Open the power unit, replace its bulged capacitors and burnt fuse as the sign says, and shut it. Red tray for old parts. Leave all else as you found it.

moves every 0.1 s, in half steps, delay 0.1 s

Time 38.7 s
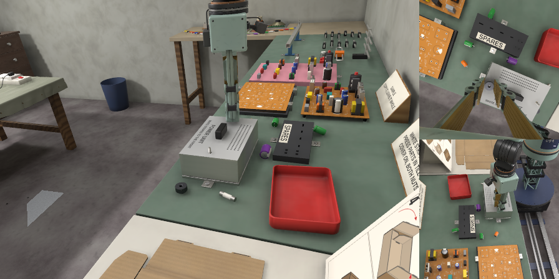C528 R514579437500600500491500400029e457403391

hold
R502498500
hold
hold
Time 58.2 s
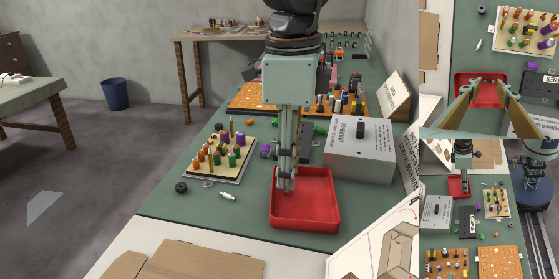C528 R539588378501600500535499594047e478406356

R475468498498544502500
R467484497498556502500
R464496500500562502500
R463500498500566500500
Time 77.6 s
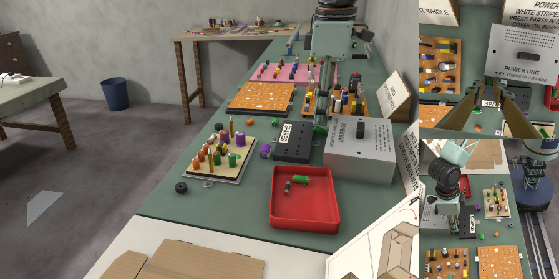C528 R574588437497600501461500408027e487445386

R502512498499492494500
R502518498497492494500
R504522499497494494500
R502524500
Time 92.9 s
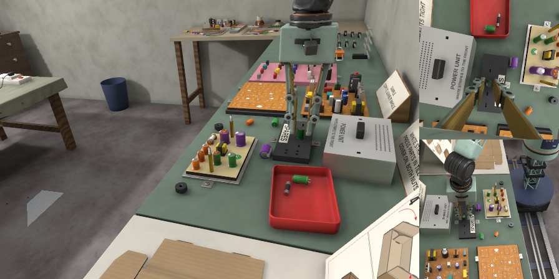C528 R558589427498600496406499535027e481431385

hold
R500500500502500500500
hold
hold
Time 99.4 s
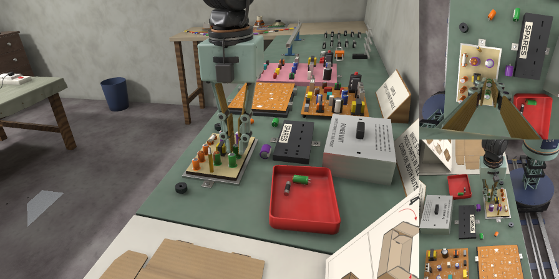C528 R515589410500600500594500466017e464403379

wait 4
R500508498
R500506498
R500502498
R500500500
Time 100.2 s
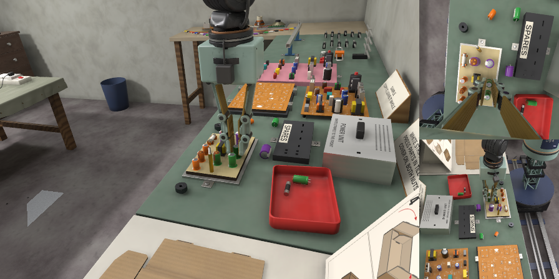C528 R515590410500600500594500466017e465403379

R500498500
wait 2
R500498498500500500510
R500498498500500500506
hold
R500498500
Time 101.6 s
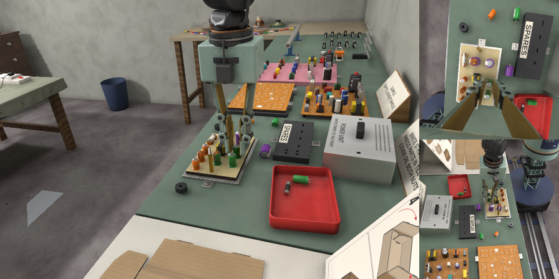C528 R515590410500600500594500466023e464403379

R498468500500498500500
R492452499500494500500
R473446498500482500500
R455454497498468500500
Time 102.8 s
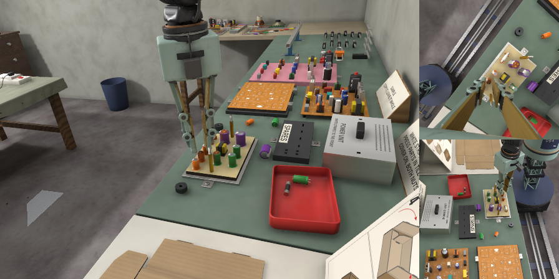C528 R493586409501600500598499518023e453393381

R500522500500500502500
R500514500502500500484
R500508500500500500500
hold
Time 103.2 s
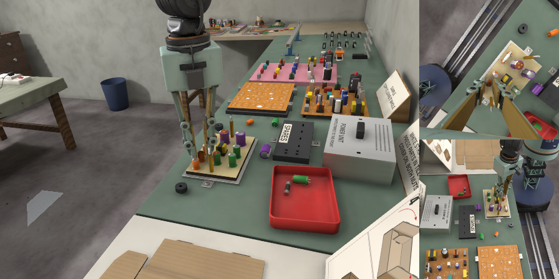C528 R493591409500600500598500519021e456397383

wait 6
R500496500
R500490500
R500482500
R500470500
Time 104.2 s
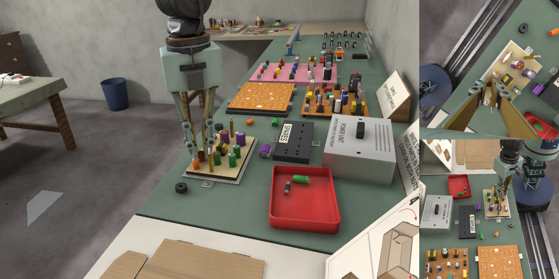C528 R493591409500600499598500518015e456397383

R500456500
R502446498
R505442495
R513440482500502502500
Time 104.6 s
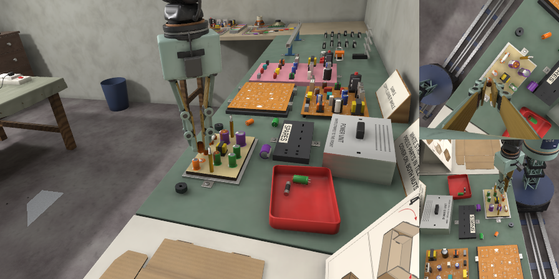C528 R494583409501600500598499518015e452392380

R529446467500506502500
R546468446500508502500
R560486431500510500500
R568498422498512500500
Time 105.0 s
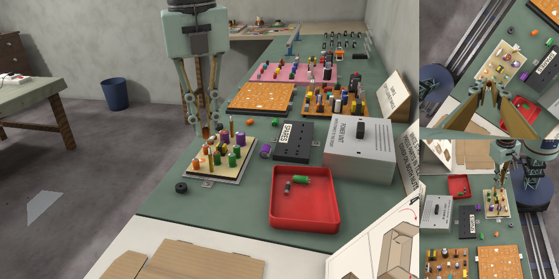C528 R499572402500600500599500515015e450385371

R572500417498512498500
R572502417498512498500
R572502417498512498500
R570500420497514496500
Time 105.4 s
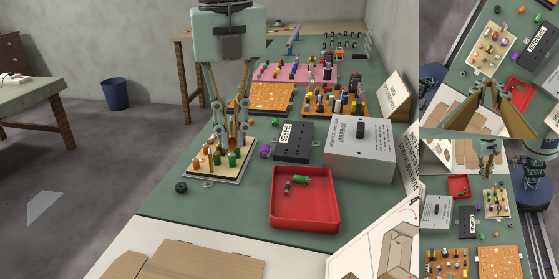C528 R514572385499600501600501507015e459386359

R570500420497512496500
R568502420497512496500
R567510424498512498500
R553530439498510498500
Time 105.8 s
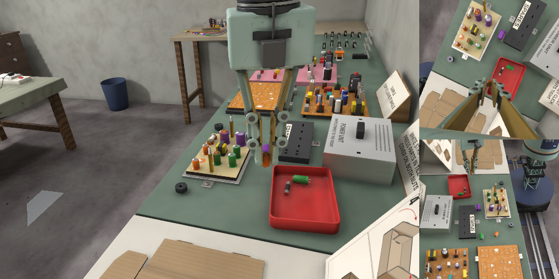C528 R528572368499600501600501498015e466389347

R539550455497506496500
R520570476
R507578491497502496500
R500568500
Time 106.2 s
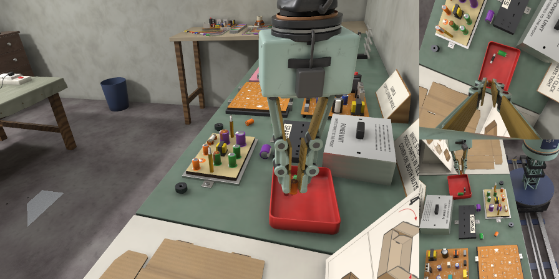C528 R537581358499600501600501493015e475397342

R498548502
R498524502
R498514500
hold
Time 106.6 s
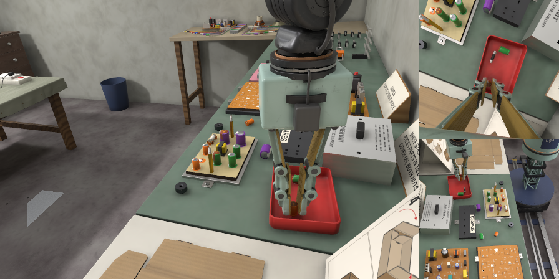C528 R537592358500600500600500492015e481405344

hold
hold
R500500500500500500510
hold
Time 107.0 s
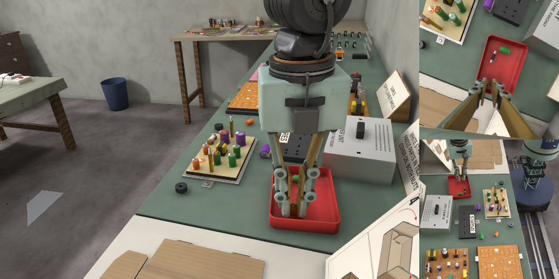C528 R537593358500600500600500492015e481405344

hold
hold
hold
hold
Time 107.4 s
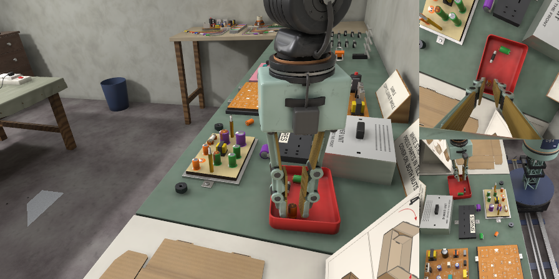C528 R537593358500600500600500492025e481405344

hold
R500496500
R500488502
R501472504
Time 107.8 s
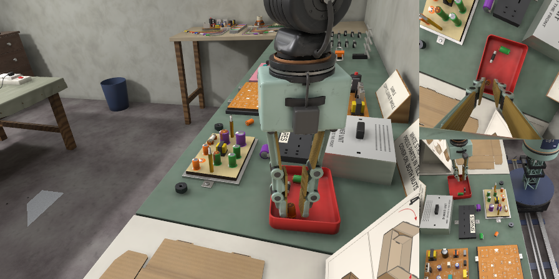C528 R537592358500600500600500492025e481405344

R500458512498502502500
R497456533497506507500
R496462560496510513500
R496480584493516517500
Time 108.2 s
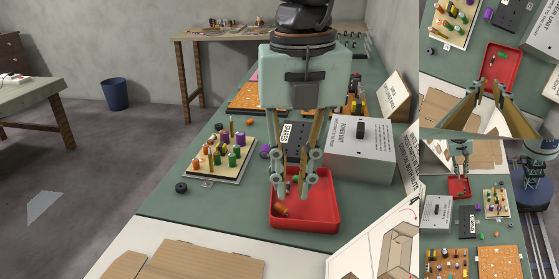C528 R536584363498600499599502489025e477400345

R494492600491518518500
R494502608489520518500
R494502610487520518500
R494504608486520516500
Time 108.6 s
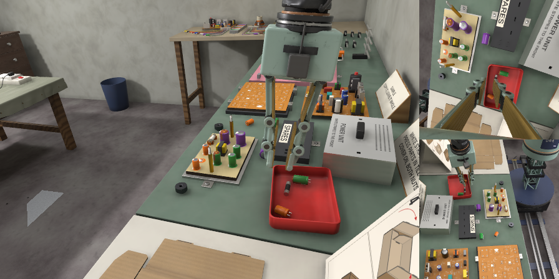C528 R535582383485599493596513475025e477407359

R494502608486522514500
R492502611486522512500
R494504610484520511500
R492504611483520509500
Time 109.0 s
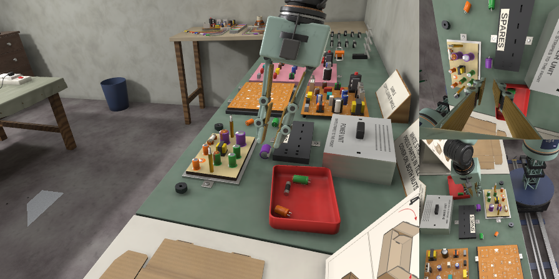C528 R534582406473595485589519459025e479420376

R494504610483520507500
R494504608483522507500
R494504608481522505500
R494504608480522501500
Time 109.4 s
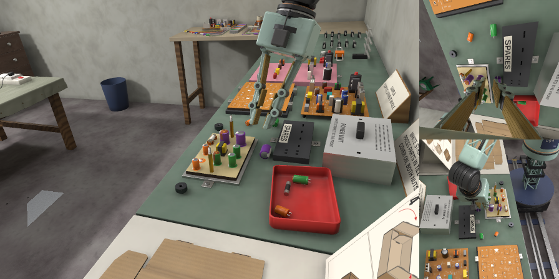C528 R533582429465591476581516444025e480438393

R492504609482520499500
R493506607483520497500
R495510602485520496500
R494518586487516496500
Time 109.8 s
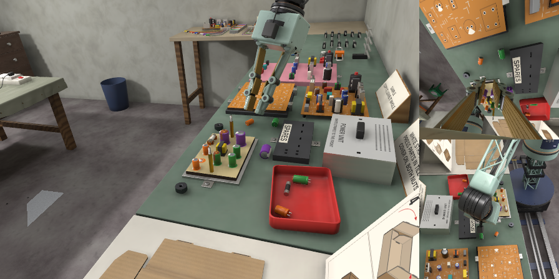C528 R532582451463587469572506431025e478460408

R496526563491512495500
R498530537497508496500
R501530516500504498500
R501524504
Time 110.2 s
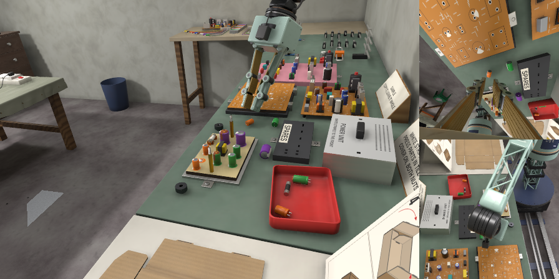C528 R531586463463586466567500425025e476481417

R500516502
R500506500
R502506500
hold
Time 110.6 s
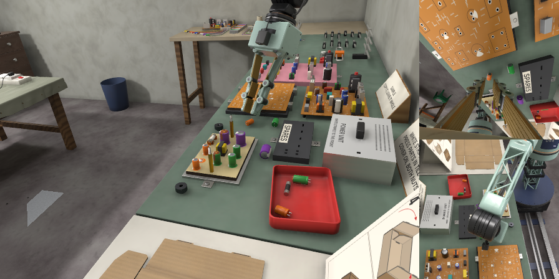C528 R531589463463586466566500425025e476484417

hold
hold
R498502500500502500500
R498504500
R500512500500502500500
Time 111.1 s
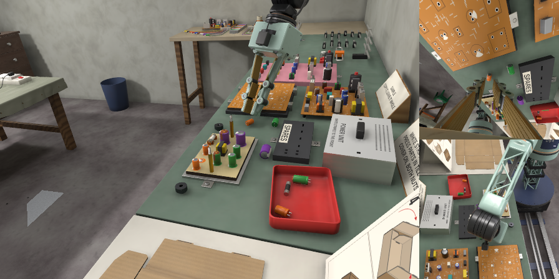C528 R531590463462587467566500425025e476484417

R500520500500504500500
R498526500
R498526500
R500520500
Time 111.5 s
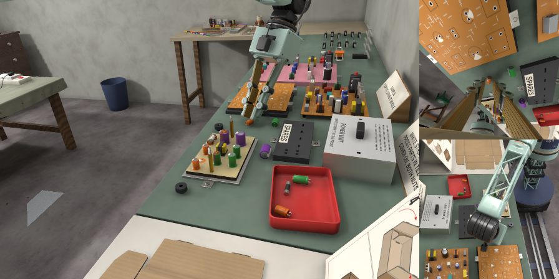C528 R531594463462586467564500423025e477487417

R502514500
hold
hold
R500500500502500500482
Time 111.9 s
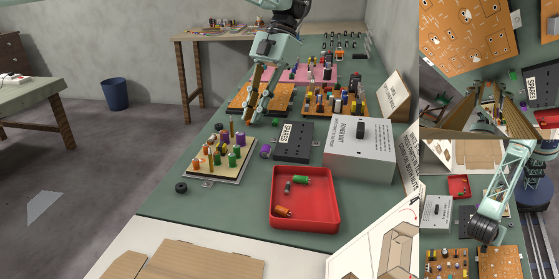C528 R531596463462586467564500424025e477489417

hold
R500500500
hold
hold
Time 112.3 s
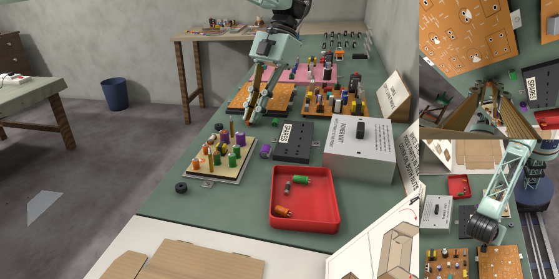C528 R531596463462587468564500424015e477488417

hold
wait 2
R500496500
R500490500
R504480497507498505500
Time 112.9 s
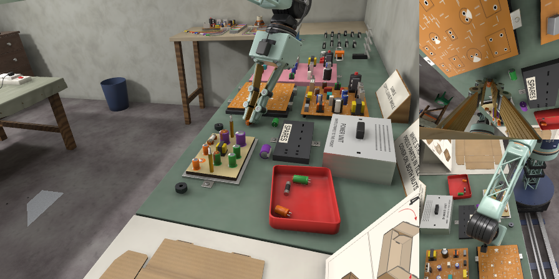C528 R531596463462587468564500424015e477488417

R507474495520496511500
R516474489539492518500
R522480486557490525500
R528486483569490525500
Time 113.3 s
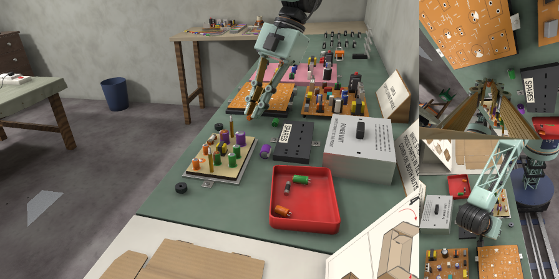C528 R533591462456588481568519429015e480480412

R529492481576494520500
R531492481577500512500
R533494480576504504500
R533494478570506497500
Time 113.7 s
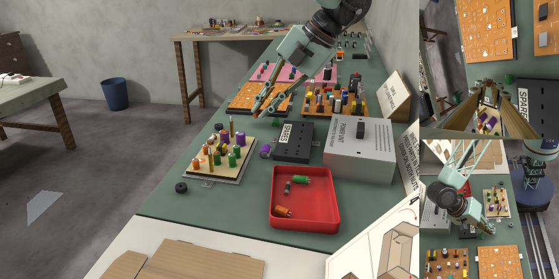C528 R538590458445581522567558453015e492469392

R533492478565510491500
R533494478558514484500
R533494480553518477500
R531494479544520472500
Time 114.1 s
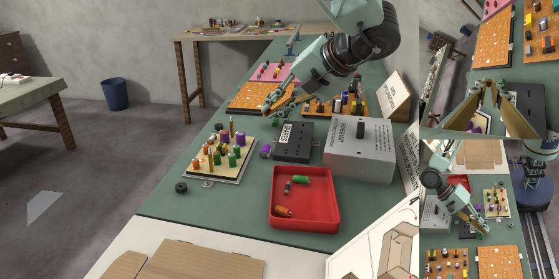C528 R545588454454566559570568478015e499459372

R533494478535520468500
R533494476524520464500
R533494478518520461500
R531496477507520458500
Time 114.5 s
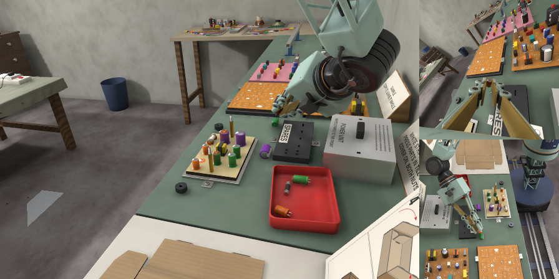C528 R551587450478557579582555483015e500448361

R531496479501518457500
R531496479493516457500
R531498479487514456500
R527498479483510458500
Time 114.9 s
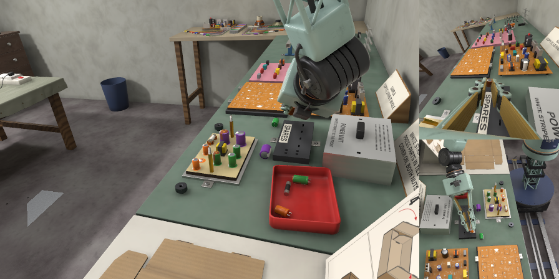C528 R558586446506558581592527473015e496437358

R523502482482508462500
R518508489484506474500
R511514494488504486500
R506514499493502493500
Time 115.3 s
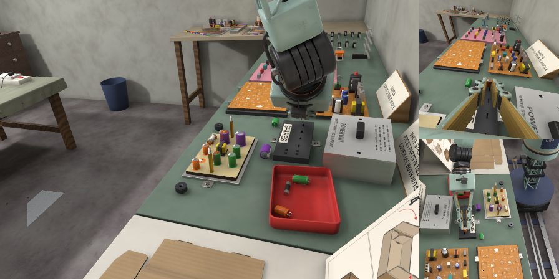C528 R562587442524563574594503467015e491429361

R502512502
hold
hold
hold
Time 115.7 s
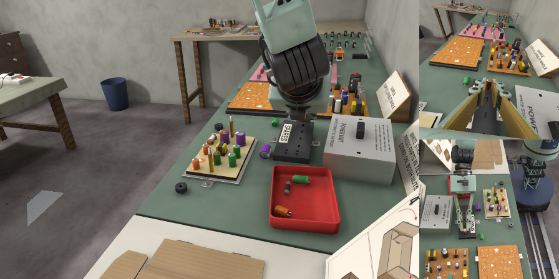C528 R563589442526564572594500466015e491430362

R500500500500498500500
R500502500498498500500
R502504500496496503500
R502508500496496503500
R502510498
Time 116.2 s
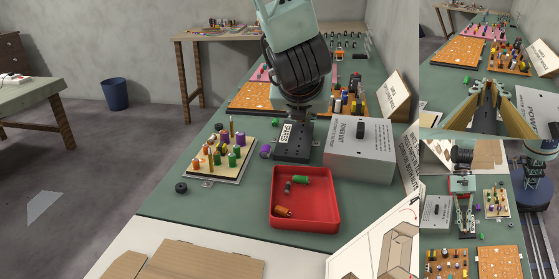C528 R563590442525565572595500468015e491430362

R498512500498498500500
R500508500
R500506500
R500502500
